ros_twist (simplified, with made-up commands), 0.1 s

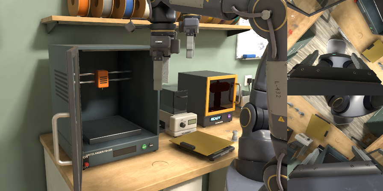R 314 -213 434, 0 0 -100, 0 100 0, 110. L 373 61 371, 0 0 -100, 0 -100 0, 110. Camera 263 754 480, 22 -95 -21, -97 -23 0

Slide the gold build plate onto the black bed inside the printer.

right_twist: {linear: {x: 0.016, y: -0.045, z: -0.033}, angular: {x: 0.03, y: -0.12, z: -0.13}}
right_gripper: {position: 0.110}
left_twist: {linear: {x: 0.000, y: 0.000, z: 0.000}, angular: {x: 0.00, y: 0.00, z: 0.00}}
left_gripper: {position: 0.110}
